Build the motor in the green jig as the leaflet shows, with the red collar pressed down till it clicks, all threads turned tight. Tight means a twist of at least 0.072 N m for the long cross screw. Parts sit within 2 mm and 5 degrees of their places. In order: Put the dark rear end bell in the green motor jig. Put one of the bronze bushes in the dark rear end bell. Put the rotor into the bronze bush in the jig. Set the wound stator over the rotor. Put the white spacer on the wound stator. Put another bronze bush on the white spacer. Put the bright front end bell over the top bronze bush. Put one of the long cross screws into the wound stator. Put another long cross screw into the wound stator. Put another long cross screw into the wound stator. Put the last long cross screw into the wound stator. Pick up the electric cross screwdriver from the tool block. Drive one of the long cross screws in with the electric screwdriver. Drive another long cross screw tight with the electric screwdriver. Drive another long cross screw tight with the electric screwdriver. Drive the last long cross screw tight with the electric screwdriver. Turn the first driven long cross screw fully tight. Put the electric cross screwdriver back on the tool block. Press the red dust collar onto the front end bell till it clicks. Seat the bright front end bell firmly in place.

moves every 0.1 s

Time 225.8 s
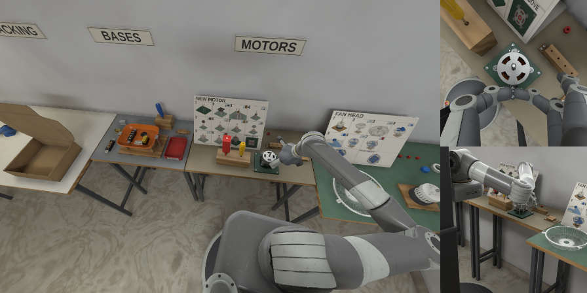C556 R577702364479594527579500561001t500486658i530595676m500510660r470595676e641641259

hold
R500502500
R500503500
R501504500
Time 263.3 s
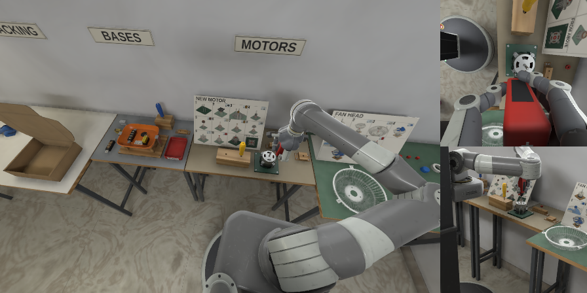C556 R576677362500600506514494599035t500477674i530516676m500536679r470517676e639617283

R500506500
hold
hold
R500506500
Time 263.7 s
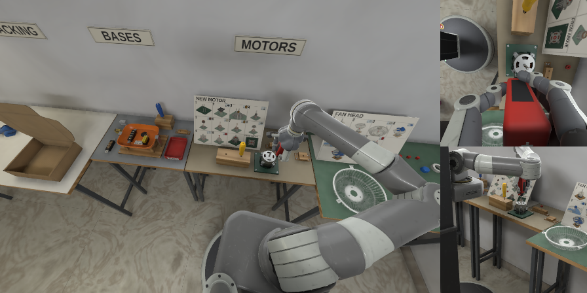C556 R576677362500600506514494599035t500477674i530516676m500536679r470517676e639617283

hold
R500506500
hold
R500506500
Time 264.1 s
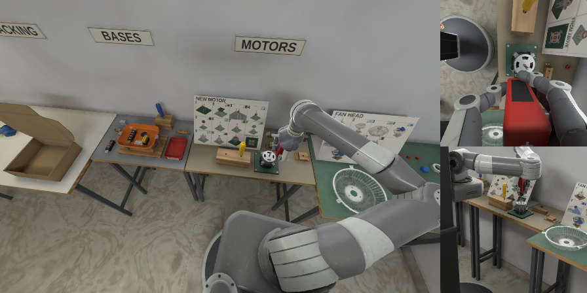C556 R576677362500600506514494599035t500477674i530516676m500536679r470517676e639617283

hold
hold
R500506500
hold
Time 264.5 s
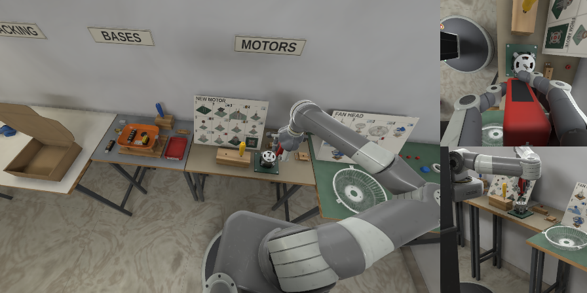C556 R576677362500600506514494599035t500477674i530516676m500536679r470517676e639617283

hold
R500506500
hold
hold
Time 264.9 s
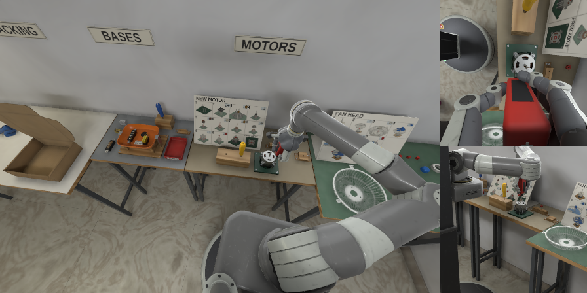C556 R576677362500600506514494599035t500477674i530516676m500536679r470517676e639617283

hold
R500506500
hold
hold
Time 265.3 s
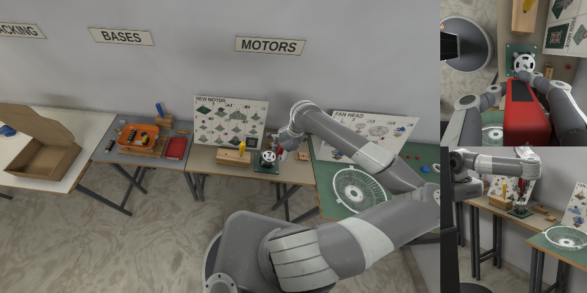C556 R576677362500600506514494599035t500477674i530516676m500536679r470517676e639617283

hold
hold
hold
R500505500
